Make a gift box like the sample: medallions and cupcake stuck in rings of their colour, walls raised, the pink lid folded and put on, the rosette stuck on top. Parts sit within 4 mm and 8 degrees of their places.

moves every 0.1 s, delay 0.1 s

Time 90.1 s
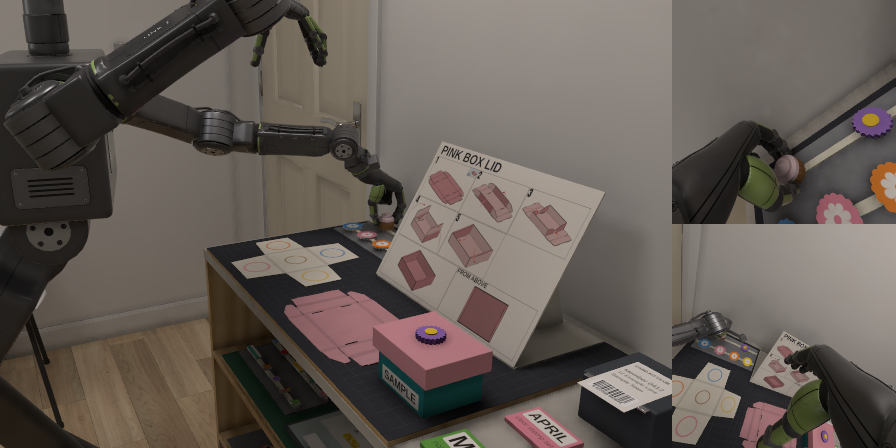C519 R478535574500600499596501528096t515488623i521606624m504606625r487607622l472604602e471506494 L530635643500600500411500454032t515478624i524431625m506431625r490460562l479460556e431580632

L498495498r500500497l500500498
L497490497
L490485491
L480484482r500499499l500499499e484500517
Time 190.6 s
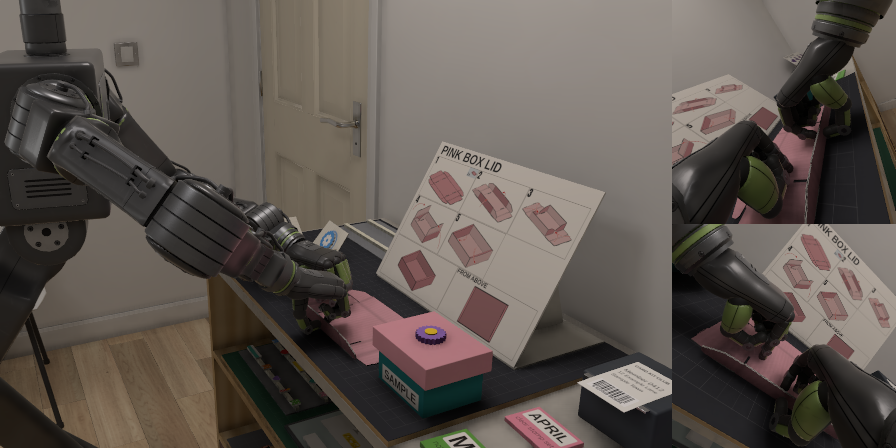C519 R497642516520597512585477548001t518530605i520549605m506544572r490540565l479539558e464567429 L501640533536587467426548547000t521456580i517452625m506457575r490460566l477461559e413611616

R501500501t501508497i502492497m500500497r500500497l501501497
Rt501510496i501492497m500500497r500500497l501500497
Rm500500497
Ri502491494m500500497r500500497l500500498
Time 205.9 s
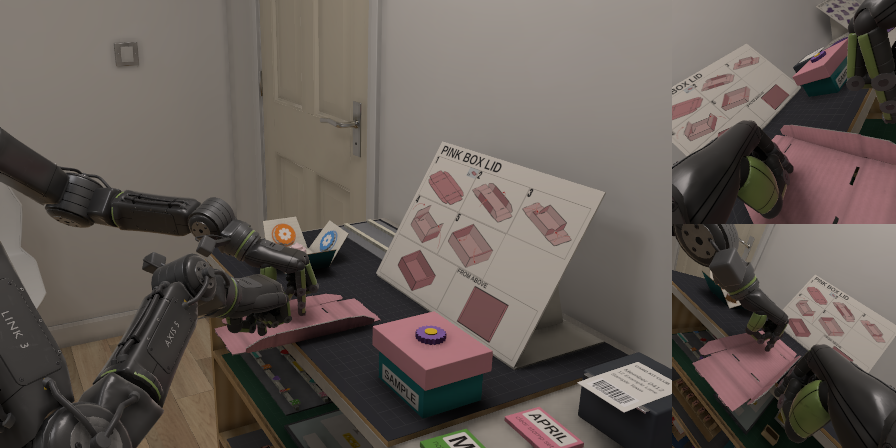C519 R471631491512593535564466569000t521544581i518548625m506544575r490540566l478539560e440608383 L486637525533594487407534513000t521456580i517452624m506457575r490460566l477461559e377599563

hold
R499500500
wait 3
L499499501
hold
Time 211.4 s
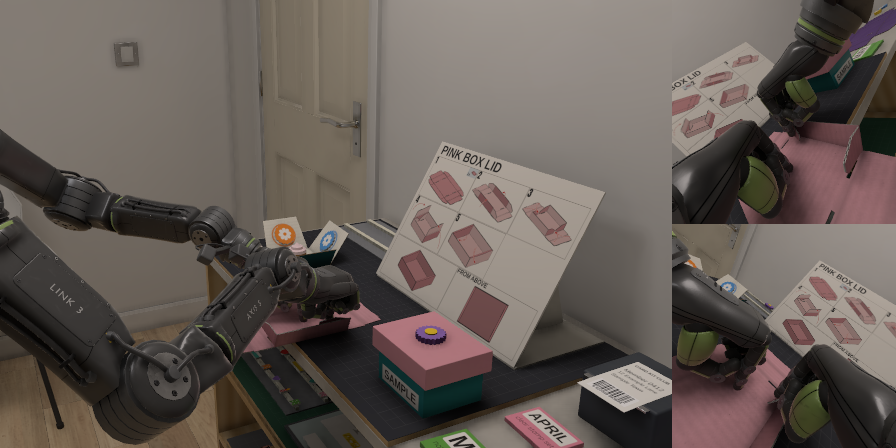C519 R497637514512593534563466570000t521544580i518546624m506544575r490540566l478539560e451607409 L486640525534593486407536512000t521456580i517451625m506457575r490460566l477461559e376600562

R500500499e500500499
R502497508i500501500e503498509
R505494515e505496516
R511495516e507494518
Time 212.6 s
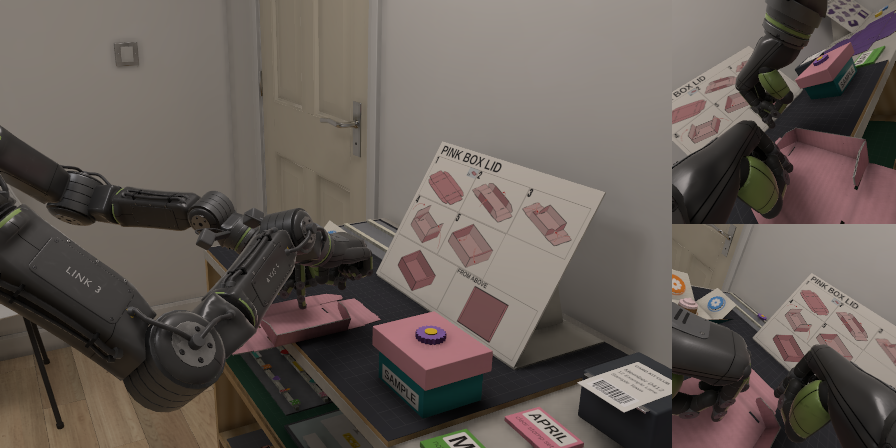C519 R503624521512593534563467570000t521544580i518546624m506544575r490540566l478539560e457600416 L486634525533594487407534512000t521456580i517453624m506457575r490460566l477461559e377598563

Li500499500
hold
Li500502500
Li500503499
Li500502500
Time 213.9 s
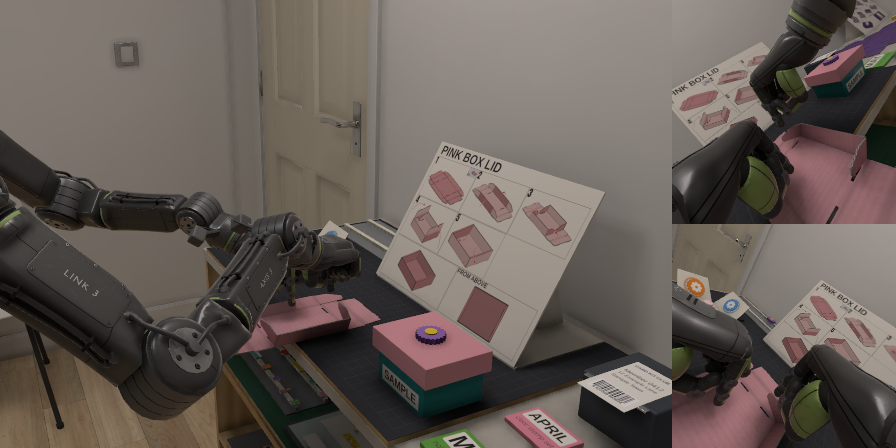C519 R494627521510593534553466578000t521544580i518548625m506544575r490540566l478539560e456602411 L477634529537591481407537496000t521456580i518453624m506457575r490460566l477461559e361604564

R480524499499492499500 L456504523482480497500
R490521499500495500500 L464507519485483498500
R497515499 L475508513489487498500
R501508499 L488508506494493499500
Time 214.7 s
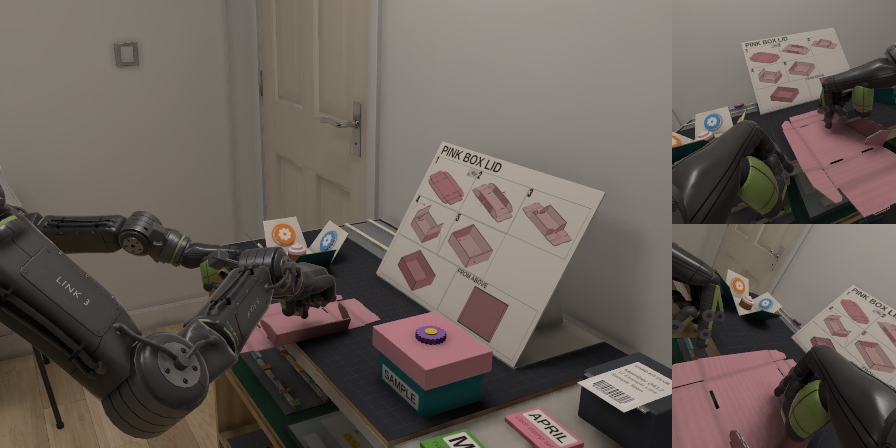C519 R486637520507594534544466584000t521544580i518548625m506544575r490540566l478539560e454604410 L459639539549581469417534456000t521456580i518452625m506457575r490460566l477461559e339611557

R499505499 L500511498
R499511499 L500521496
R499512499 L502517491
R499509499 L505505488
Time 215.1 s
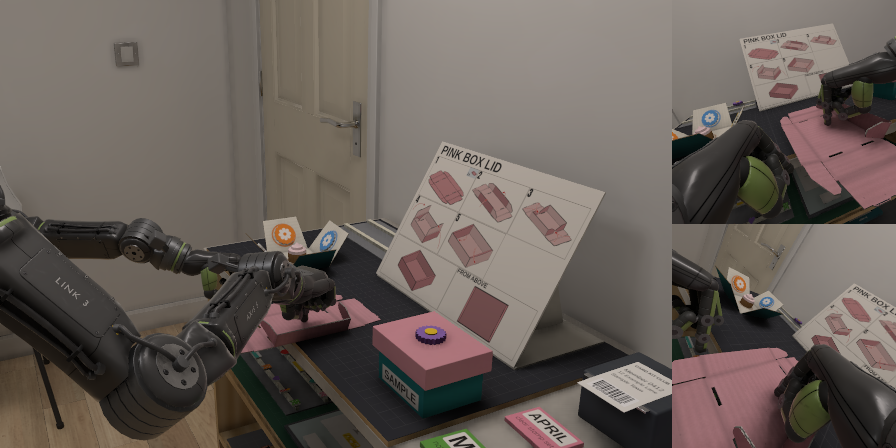C519 R486640520507594534544466583000t521544580i518548625m506544575r490540566l478539560e453605410 L459644538549582470417534457000t521456580i518452625m506457575r490460566l477461559e339614554

R498508499i499501500 L505497489
L504492492
L503487494
Ri499502501 L503483494i499500500
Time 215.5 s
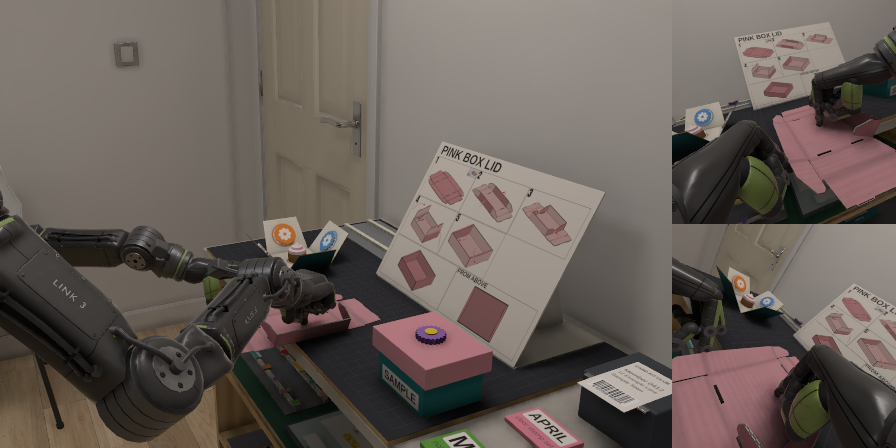C519 R486640521508593535543465583000t521544580i517547624m506544575r490540566l478539560e452605410 L461643534549582470417534457000t521456580i518453624m506457575r490460566l477461559e342615552

R499507498 L504483492e506499503
L505485489
L506489487i500499500
L507493486
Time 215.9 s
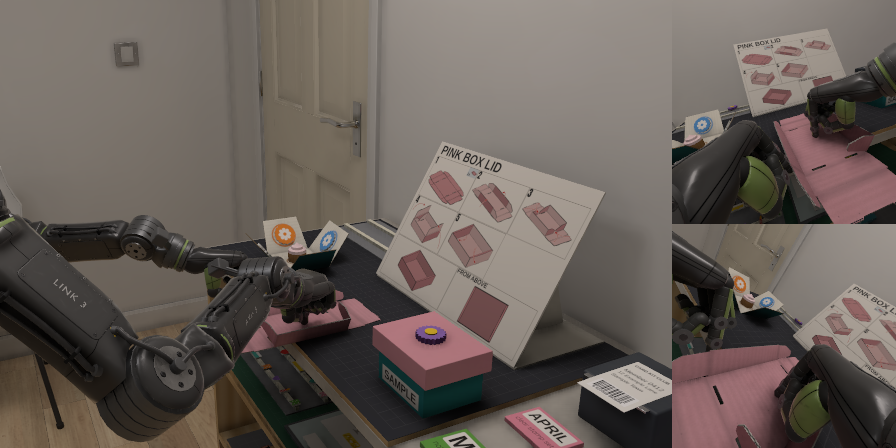C519 R486640521508593535543465583000t521544580i517547624m506544575r490540566l478539560e452605410 L462637531549582470417534456000t521456580i517452624m506457575r490460566l477461559e345616551

L507496486
L506500487i499498501
L504503489
L503504492i499497501
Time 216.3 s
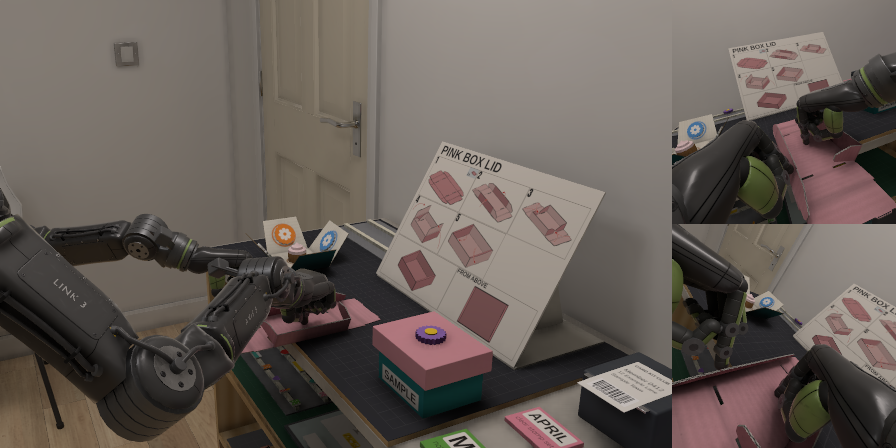C519 R486640521508593535543465583000t521544580i517547624m506544575r490540566l478539560e452605410 L465636526549582470417534457000t521456580i517453624m506457575r490460566l477461559e348618547

hold
hold
L497499504
L494497510
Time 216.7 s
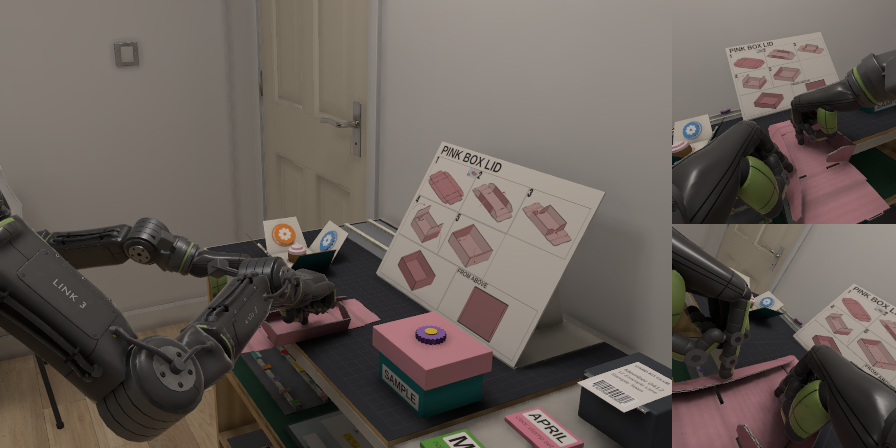C519 R486640521508593535543465583000t521544580i517547624m506544575r490540566l478539560e452605410 L466637524549581470417534457000t521456580i517451625m506457575r490460566l477461559e348618547

L493499515
L492502515501501500500
L489503509506504502500i500501500
L487502502512508504500
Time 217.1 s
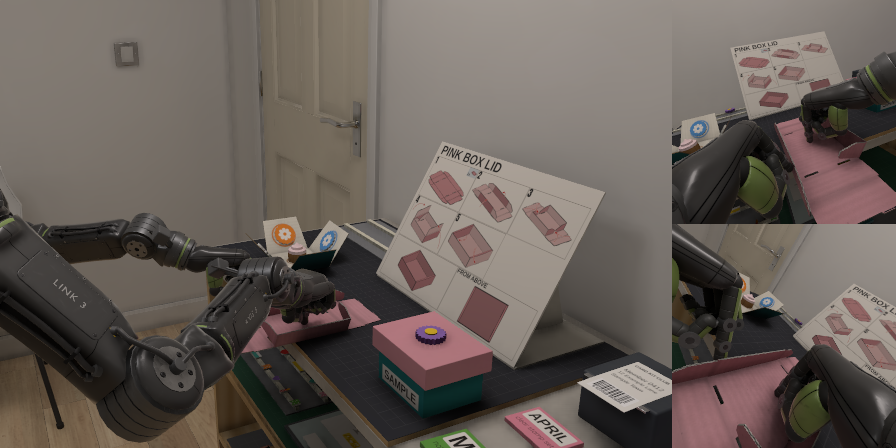C519 R486640521508593535543465583000t521544580i517547624m506544575r490540566l478539560e452605410 L462637530549582470416535458000t521456580i517451625m506457575r490460566l477461559e344615553

L487502498515509505500
L487502498516509504500
L486502498516510504500
L487502498514509504500
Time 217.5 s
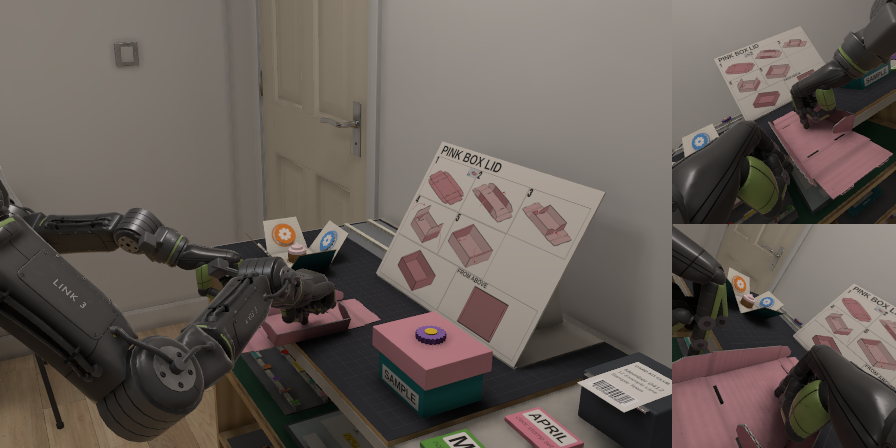C519 R486640521508593535543465583000t521544580i517547624m506544575r490540566l478539560e452605410 L456638530540590484409536478000t521456580i517452625m506457575r490460566l477461559e343610559

L492501499508505503500
L497500500503502502500
L500499500
hold
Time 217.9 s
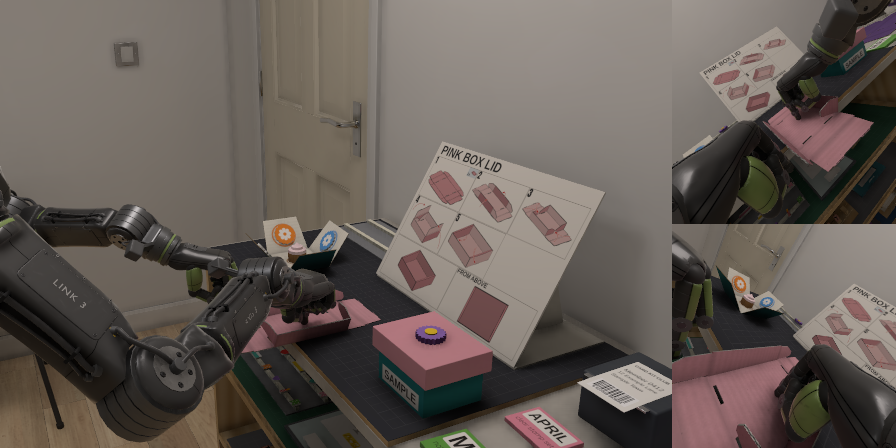C519 R486640521508593535543465583000t521544580i517547624m506544575r490540566l478539560e452605410 L453639530535593491407534488000t521456580i517452625m506457575r490460566l477461559e343608561

hold
hold
hold
L501500500
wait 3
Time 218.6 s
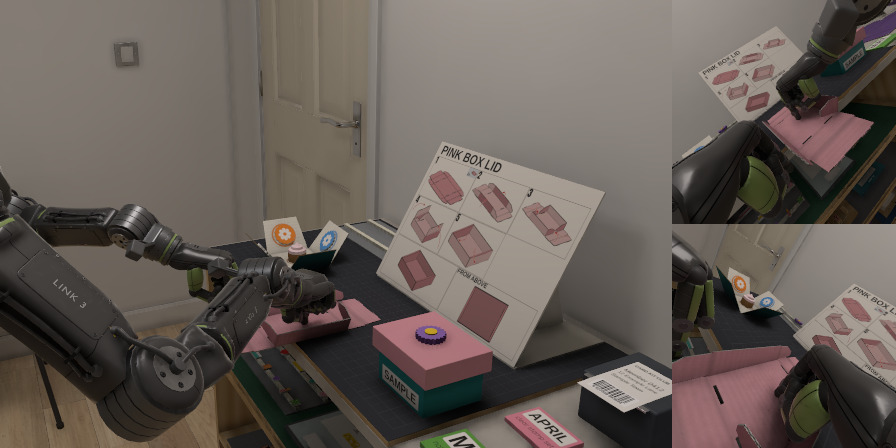C519 R486640521508593535543465583000t521544580i517547624m506544575r490540566l478539560e452605410 L453639530535593491407534488000t521456580i517452625m506457575r490460566l477461559e343608561

L501499497
L502499493
L504498486
L507497481e511507491
L511495482
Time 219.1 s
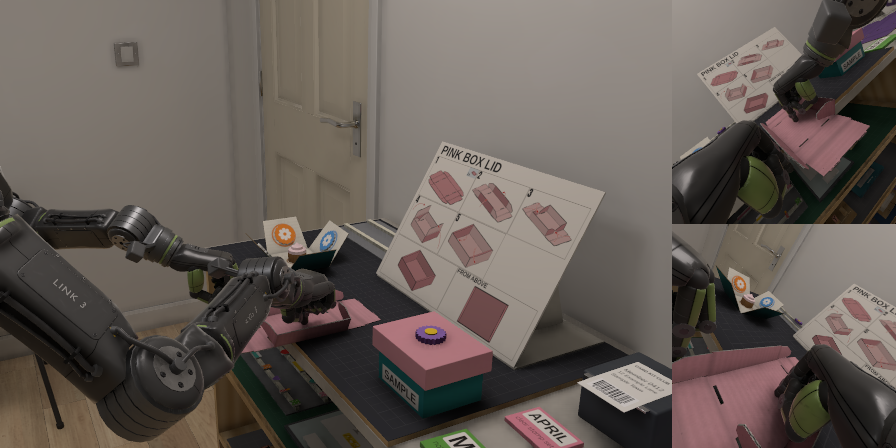C519 R486640521508593535543465583000t521544580i517547624m506544575r490540566l478539560e452605410 L455639526535593491407534488000t521456580i517452625m506457575r490460566l477461559e346611558

L513494486i500501500
L516494492
L519495497
L518497502
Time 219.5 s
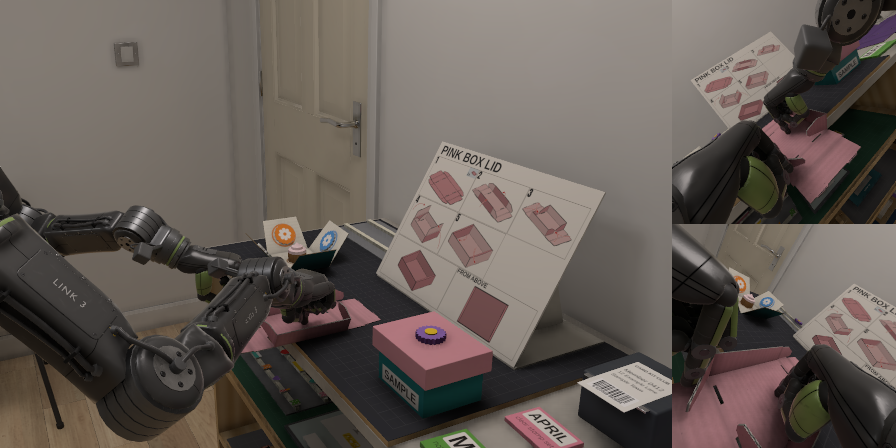C519 R486640521508593535543465583000t521544580i517547624m506544575r490540566l478539560e452605410 L462636521535593491407534488000t521456580i517454624m506457575r490460566l477461559e354612555

L516499507
L513500511i500498501
Ri500501500 L510501513
L506502513i500498501
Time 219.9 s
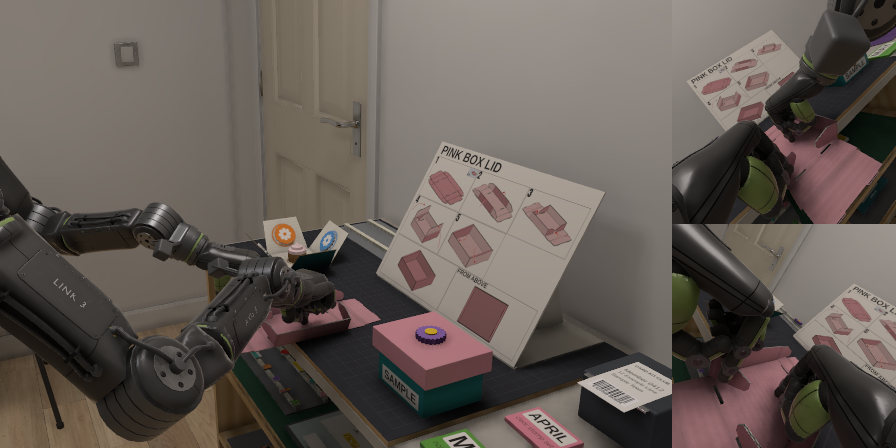C519 R486640521508593535543465583000t521544580i517547624m506544575r490540566l478539560e452605410 L467636524535593491407534488000t521456580i517453624m506457575r490460566l477461559e358611556

L503503512i499498501
Ri499503500 L501502507
L500500501
Ri499503501 L497497491
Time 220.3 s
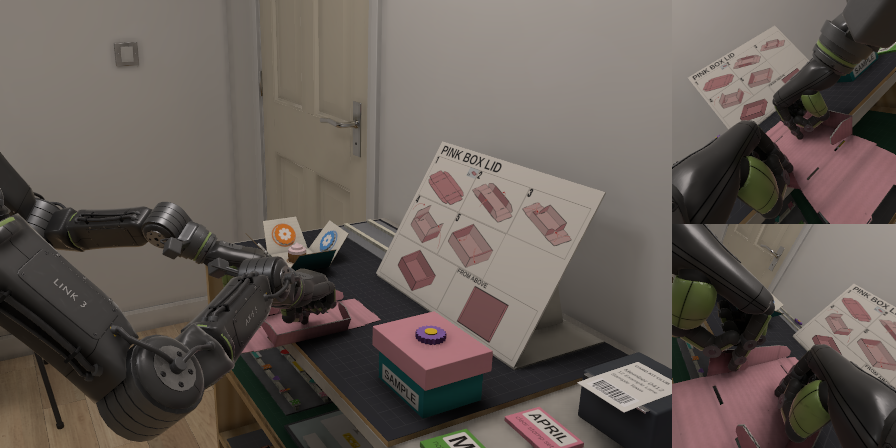C519 R486640521508593535543465583000t521544580i517548624m506544575r490540566l478539560e452605410 L469637528535593491407534488000t521456580i517451625m506457575r490460566l477461559e358610558

Ri500497499 L493495483i500501500
Ri501495499 L488496482
Ri501494498 L485495486
Ri501493498 L489487492
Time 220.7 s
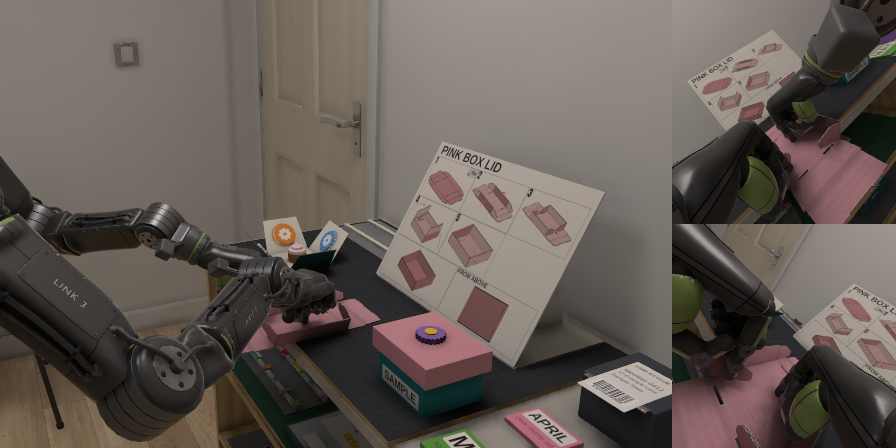C519 R486640521508593535543465583000t521544580i517547624m506544575r490540566l478539560e452605410 L465636522535593491407534488000t521456580i517453624m506457575r490460566l477461559e356612555

Ri501495498 L497479499
Ri501494497 L512484510e513491510
Ri501493497 L524495521500500500500e518488511
Ri501494497 L532500529
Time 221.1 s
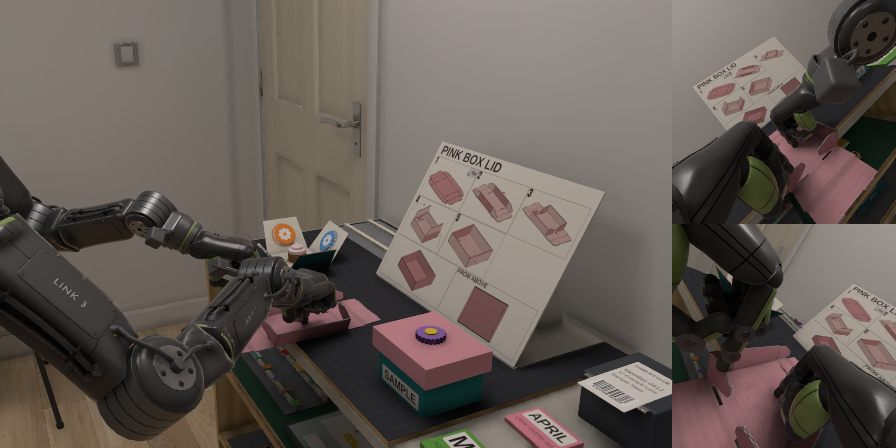C519 R486640521508593536543465583000t521544580i517546624m506544575r490540566l478539560e452605410 L467630524535593491407534488000t521456580i517453624m506457575r490460566l477461559e360609558

L537500533
Ri501493497 L539499534
Ri501494497 L538499534
Ri501493497 L537500533
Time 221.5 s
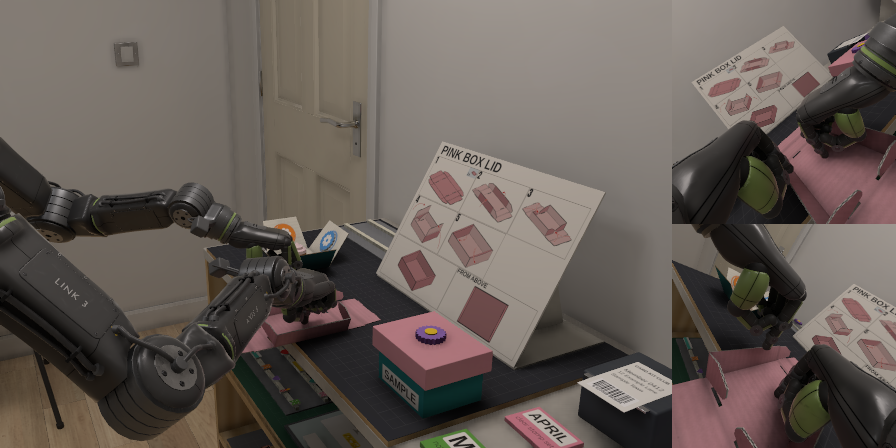C519 R487640521508593536543465583000t521544580i518546623m506544575r490540566l478539560e452605410 L483631539535593491407534488000t521456580i517453624m506457575r490460566l477461559e372602561

Ri502492496 L534504530
L522516519
Ri502491496 L510525506
Ri500489495 L506518493
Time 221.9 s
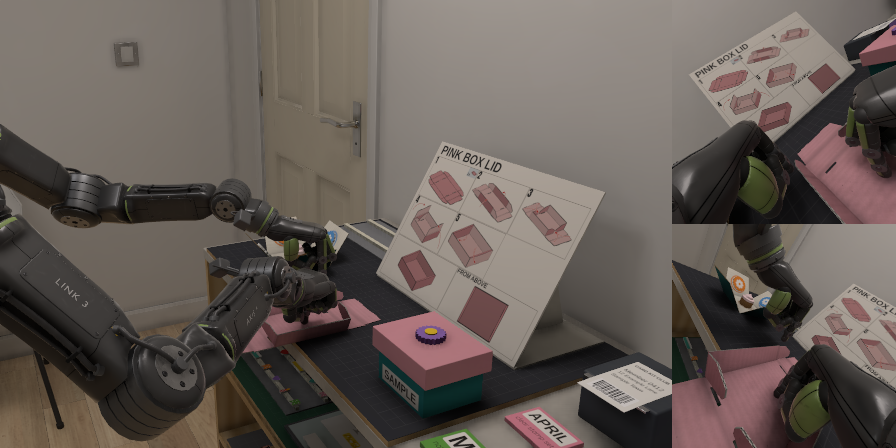C519 R487640521508593535543465583000t521544580i520543622m506544575r490540566l478539560e452605410 L495636550535593491407534488000t521456580i517453624m506457575r490460566l477461559e380599560

Ri500492497 L508504484
Ri499494497 L507495480
Ri501494497 L503494480
Ri501495497 L497495481
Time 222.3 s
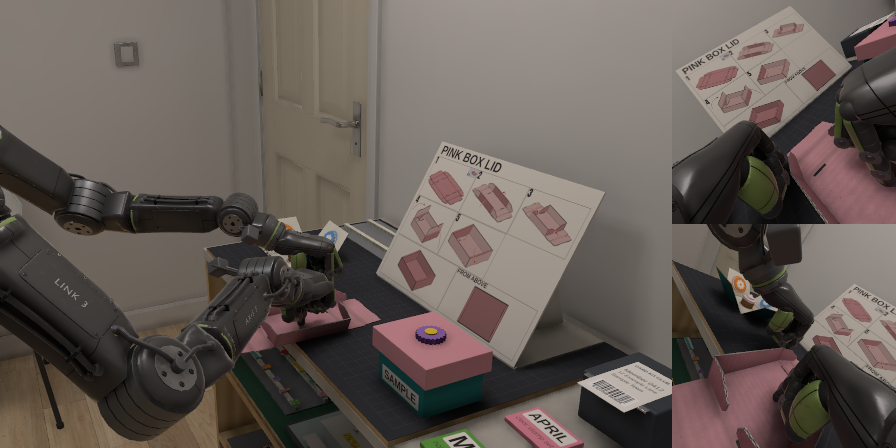C519 R486640521508593535543465583000t521544580i519540621m506544575r490540566l478539560e452605410 L498637544535593491407534488000t521456580i517453624m506457575r490460566l477461559e383601556

Ri502493496 L491495483i500499500
Ri502494497 L486496486
Ri501496498 L484498490i500498500e488505503
Ri501497499 L483501494e487504505
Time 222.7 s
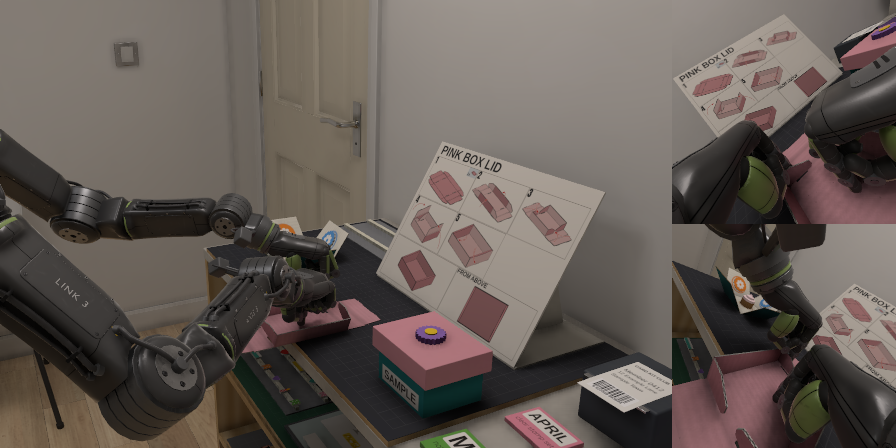C519 R486640521507593535543465583000t521544580i519537620m506544575r490540566l478539560e452605410 L494636537536593491407534488000t521456580i518454624m506457575r490460566l477461559e379604555

Ri500498499 L484503499
Ri500499499 L486503502i499497501
Ri499502500 L489502505i499496501
L493501503i499497501
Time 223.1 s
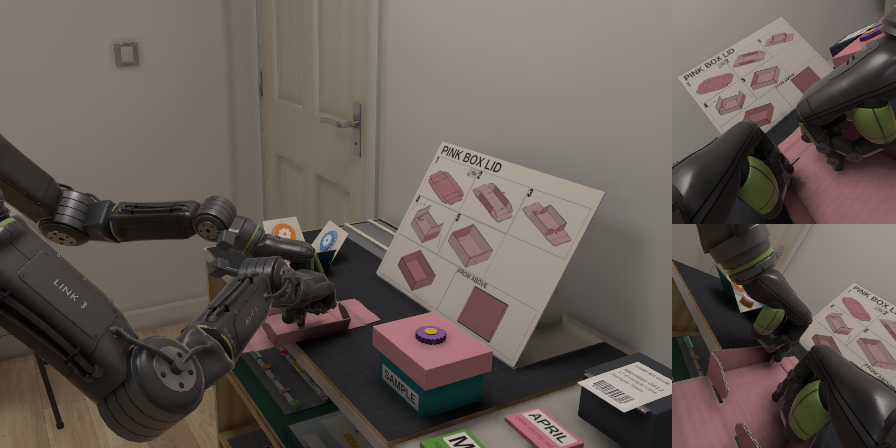C519 R486640521507593535543465583000t521543581i519539621m506544575r490540566l478539560e452605410 L488637537536593491407534488000t521456580i517453624m506457575r490460566l477461559e374605557

Ri499500500 L498500501i500499500
Ri499501501 L508497497
L516495495
L520496498i500501500
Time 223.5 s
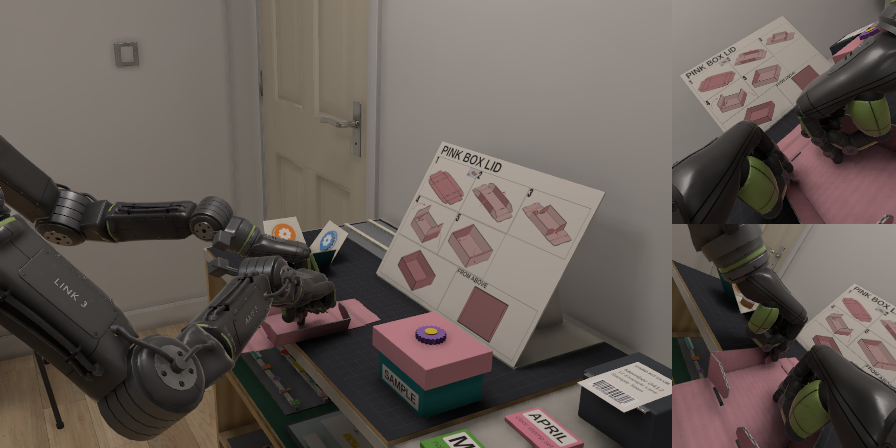C519 R486640521507593535543465583000t521544580i519539621m506544575r490540566l478539560e452605410 L489637537536593491407534488000t521456580i517452624m506457575r490460566l477461559e376605556

L520495503i500501500
L512487504i500501500
R499505497 L504476501
R499491497i499502501 L500471501
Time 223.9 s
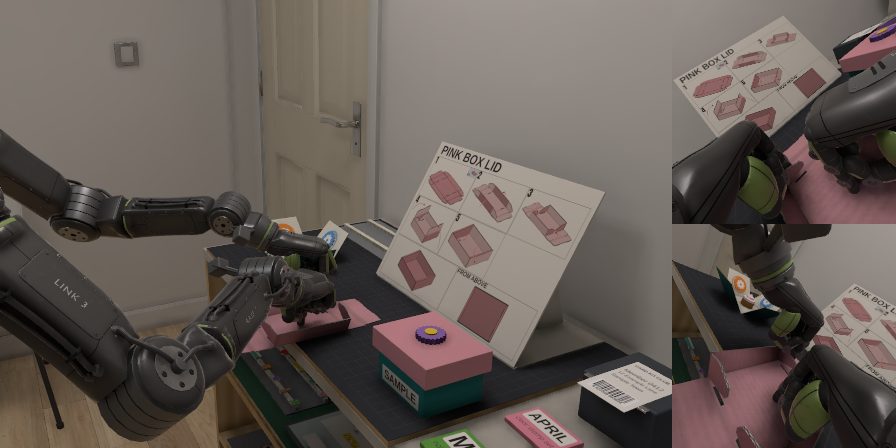C519 R486640521507593535543465583000t521544580i519539621m506544575r490540566l478539560e452605410 L496633537535593491407534488000t521456580i517452625m506457575r490460566l477461559e382602556

R499477497i498502501 L499472500
R499477499i499503501 L499482499
R498490499i499504501
hold
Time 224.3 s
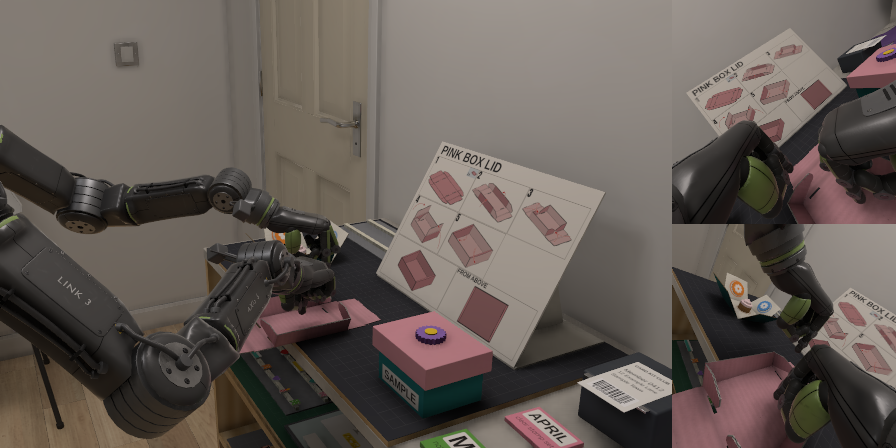C519 R486634520507594534544467584000t521544580i518544623m506544575r490540566l478539560e454603409 L496624538535593491407534488000t521456580i517452625m506457575r490460566l477461559e383600558

hold
hold
hold
L498499499
hold
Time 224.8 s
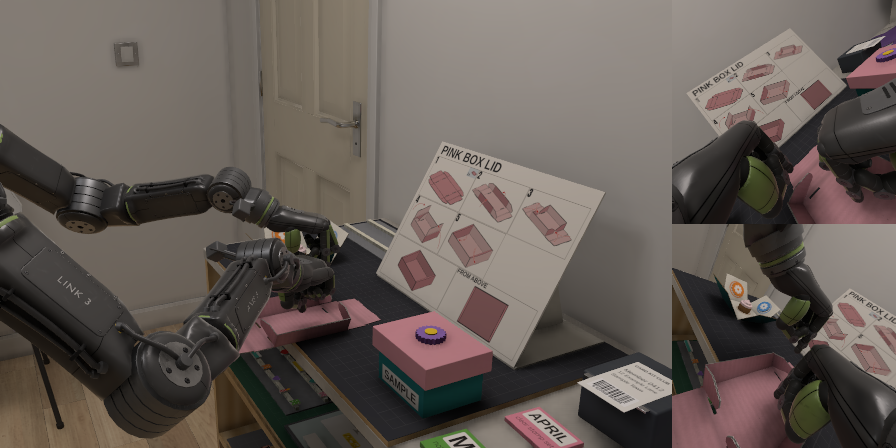C519 R486634520507594534544466583000t521544580i518544623m506544575r490540566l478539560e454603409 L496624538535593491407534488000t521456580i517452625m506457575r490460566l477461559e382600558

hold
hold
L496495499500499499500
L490490496501498499500
L477487491503495498500
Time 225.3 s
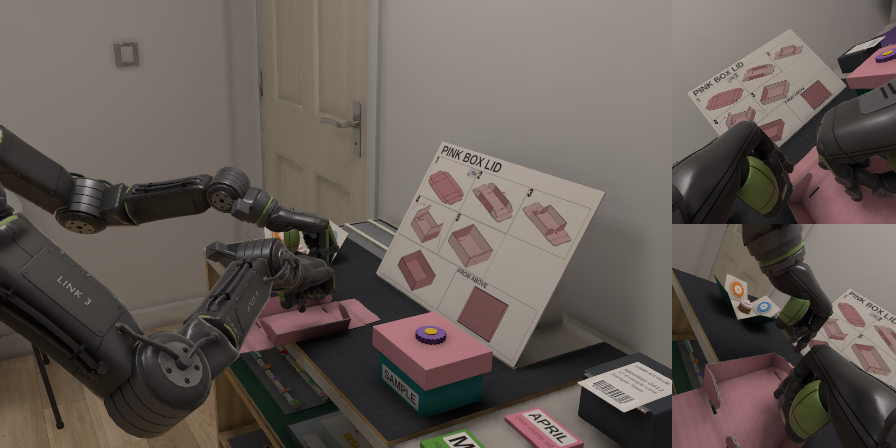C519 R486634520507594534544466583000t521544580i518544623m506544575r490540566l478539560e454603409 L494622537536593492407535487000t521456580i517452625m506457575r490460566l477461559e381601558

R499498499 L463487486504492496500
R499495499499498499500 L450491481504490495500e465522495
R500491500498495499500e512487500 L442496478505490495500e460523492
R501488502496488499500 L439503477505491496500e456523487
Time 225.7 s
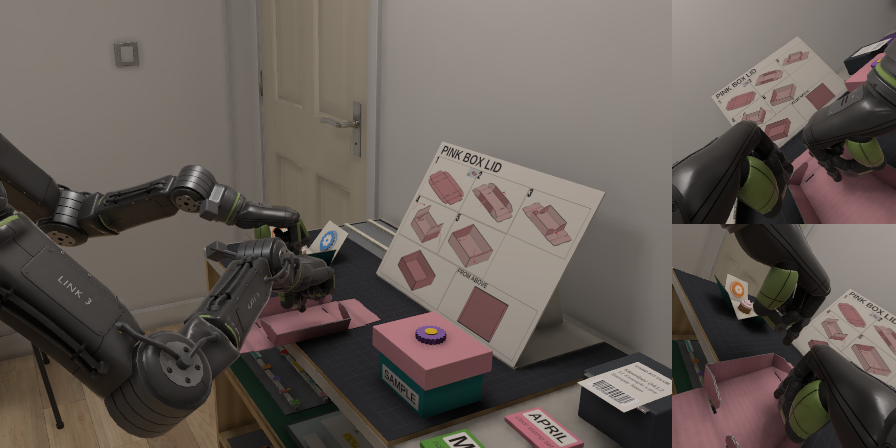C519 R486633520507594533541467585000t521544580i518544623m506544575r490540566l478539560e456601409 L478618531542591501412541478000t521456580i517452625m506457575r490460566l477461559e367609556

R502487503493482498500 L440508477504491496500e454522483
R503488504490476498500 L441513477504491496500e451520480
R502490505488472498500 L441518477504491496500e449518476
R502489506488469498500 L444521479505490496500e447514472
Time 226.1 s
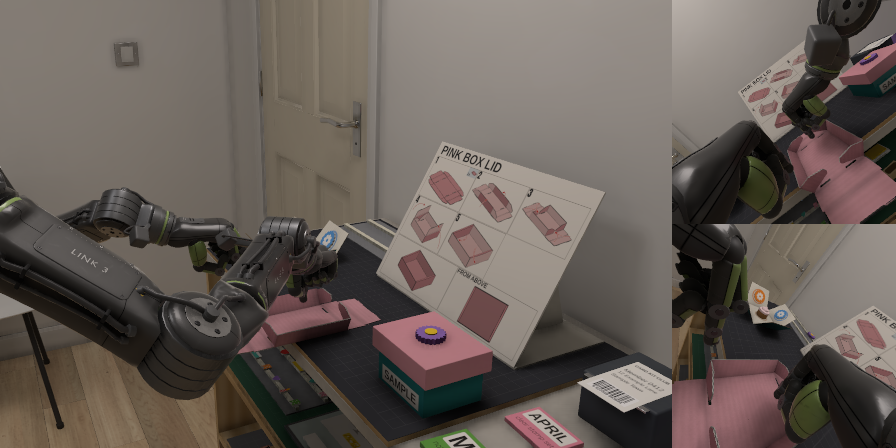C519 R487628521501598521508479598000t521544580i518544623m506544575r490540566l478539560e466587415 L449624520547587515419549469000t521456580i517452625m506457575r490460566l477461559e345618547

R501490506488468498500 L449522480505490496500e450509472
R500490505490470498500 L461518484504492496500e462504478
R499492505491473498500 L475513489503495498500
R501493504493480498500 L488507494
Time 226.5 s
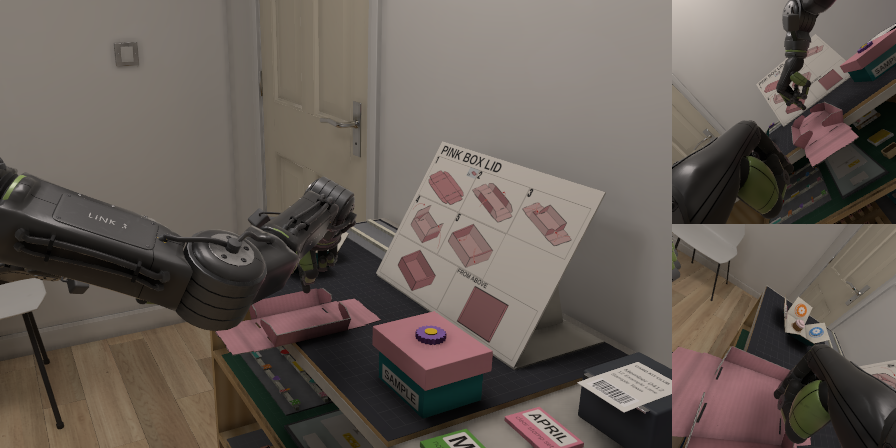C519 R488625523498600506469493595000t521544580i518544623m506544575r490540566l478539560e469577432 L433631515550583525426556463000t521456580i517452624m506457575r490460566l477461559e329620537

R501495502495487498500 L496502497500499500500
R500498500497494499500 L499500499
hold
hold
